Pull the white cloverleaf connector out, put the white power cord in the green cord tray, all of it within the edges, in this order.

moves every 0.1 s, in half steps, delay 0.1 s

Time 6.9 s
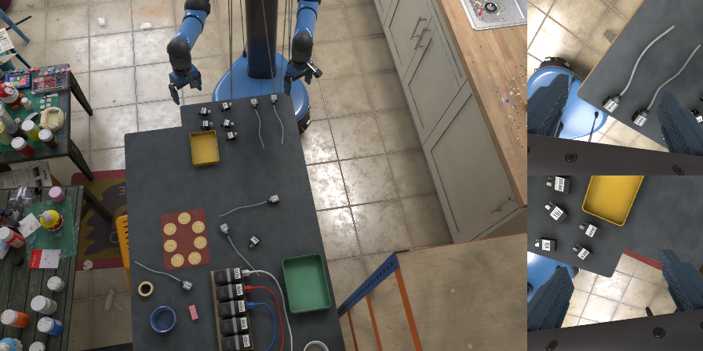C566 R430883501500599487426491433094e438854582 L536901523498599486419490442094e548866607

hold
B500502498
B500507494
B499514489
B499521484
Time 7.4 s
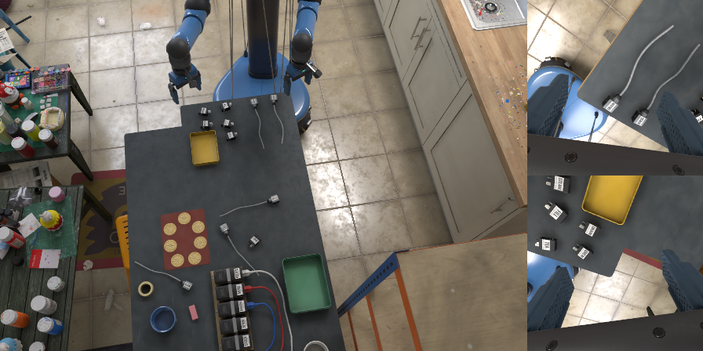C566 R429883502500599487425491434094e439854583 L536901523498599486419490443094e549866607

B499527478
B500533473
L504500500 B500539468
B500544464
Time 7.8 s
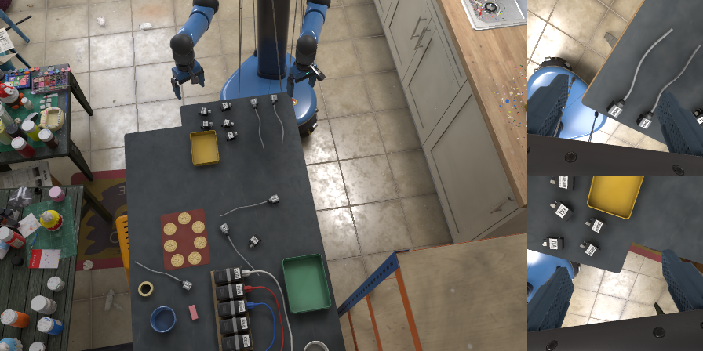C566 R432883507499599487421491440094e446854587 L540901520497599486415490449094e558866603

B499549460
R502498500 B500553457
B500556455
B500558453
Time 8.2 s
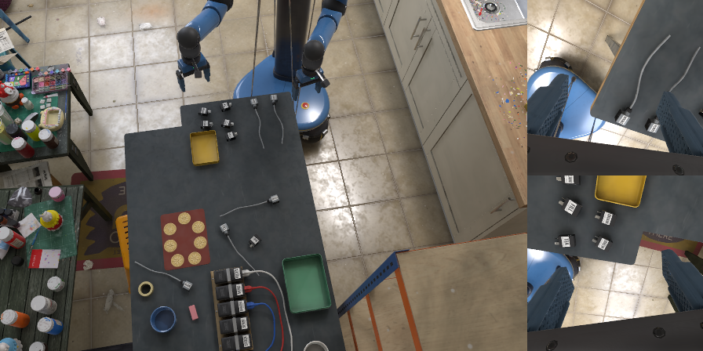C566 R437883515497599488414491450094e460854592 L545901514495599487409490460094e573866595

B500559451
B501561450
B500561451
B500560451
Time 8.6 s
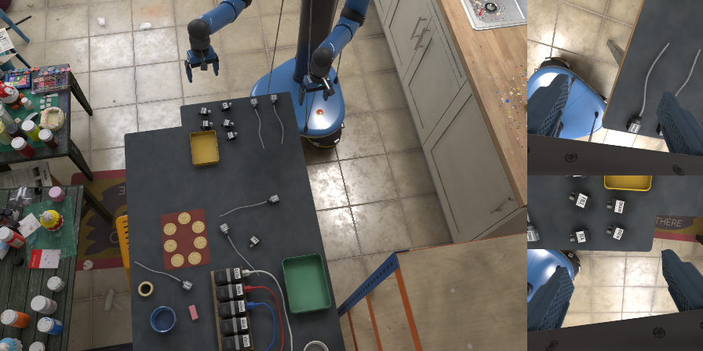C566 R444883523495599488407491464094e478854596 L551901507493599487404490474094e590866583

B500558452
B500556454
B500553457
B500549460
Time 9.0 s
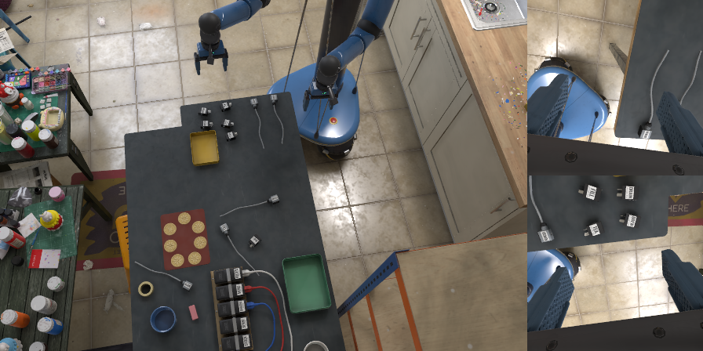C566 R452883531493599489403491478094e496854598 L556901499491599489401490488094e605866568

B500544464
B499539468
B499534472
B499528477
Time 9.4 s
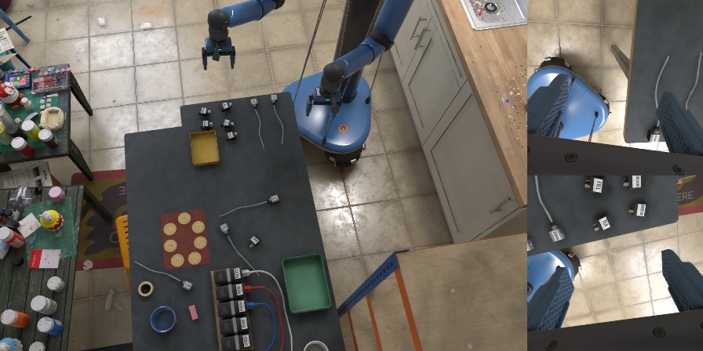C566 R459883535492599490401491488094e510854597 L558902492490599490401490499094e615866555

B500521483
B500514488
B499507493
B500503498
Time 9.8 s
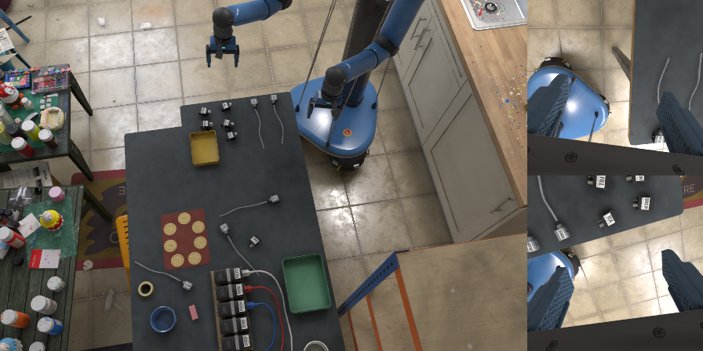C566 R462883537492599491401491493094e517854596 L559902489489599490401490504094e620866548

B503504499
B507508497
B510513494
B514518493
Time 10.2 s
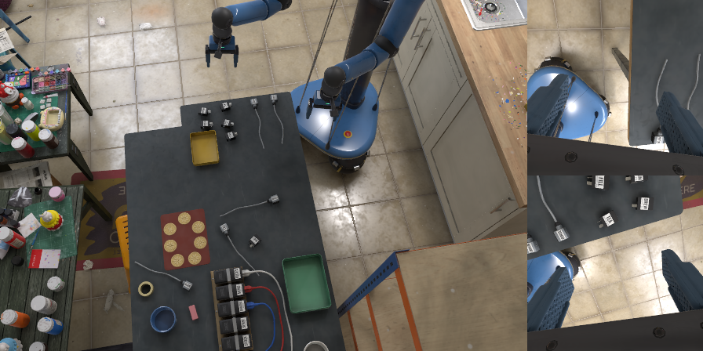C566 R461883536492599490401491494094e518854595 L558901488490599490401490504094e620866546

B517522491
B520525489
B523529487
B526532486
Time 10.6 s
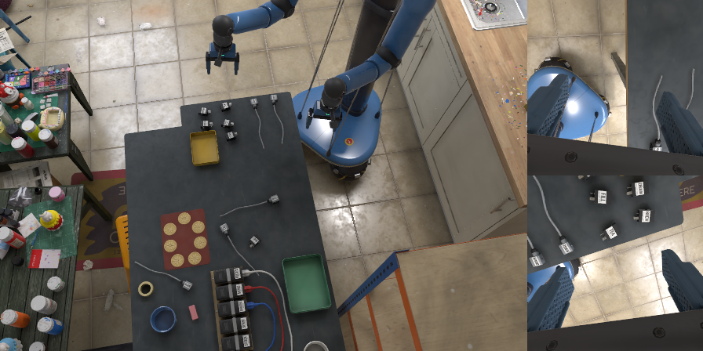C566 R462883527492599491400491497094e520854586 L557901475489599491401490507094e620866534

B528534485
B530537484
B532540482
B533542481
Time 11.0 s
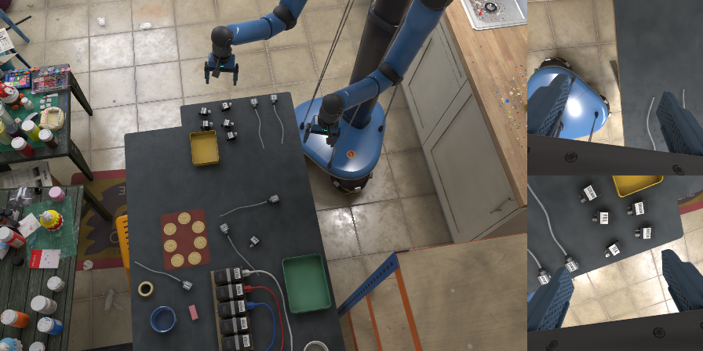C566 R461883514491599491400491502094e522854570 L554901458489599491401490512094e620866514

B535543481
B536544481
B536544481
B535544480
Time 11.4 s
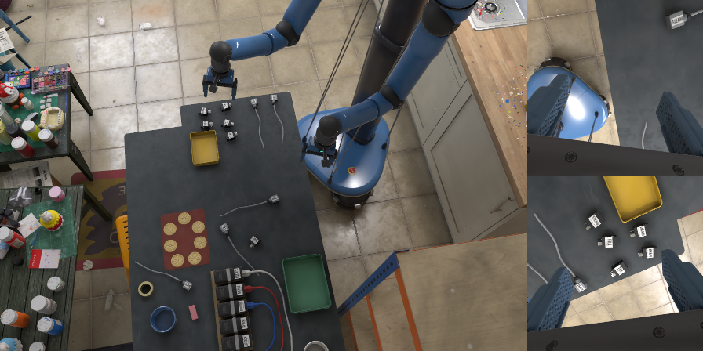C566 R460883498491599492401491507094e524854551 L549901437488599492402490518094e619866490

B535544480
B535544481
B534543482
B533540482
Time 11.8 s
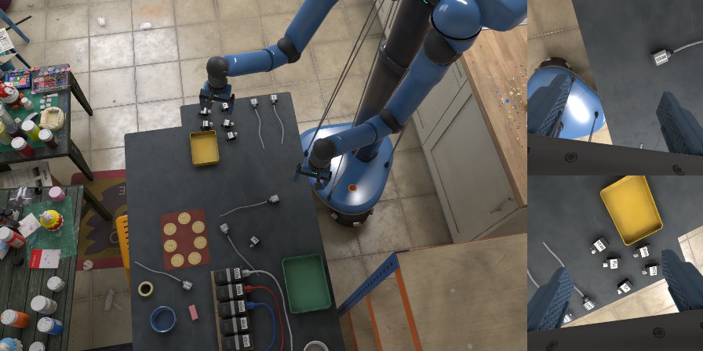C566 R458883483490599492401491513094e525854532 L543901416488599492403490524094e616866465

B531538483
B529536484
B527534485
B524530487
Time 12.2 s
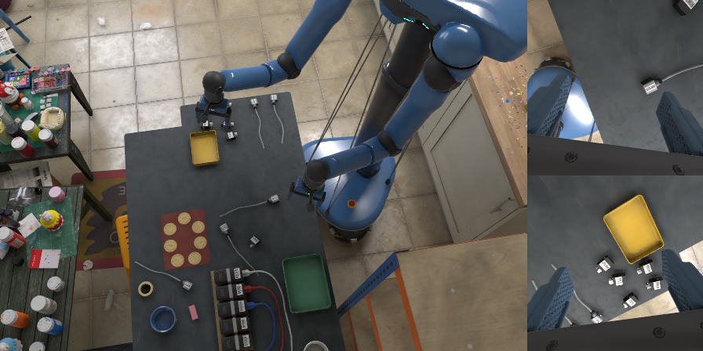C566 R455883469490599493402491518094e525854514 L537902399488599493405490529094e612866443

B521526489
B518523490
B515520491
B512515493
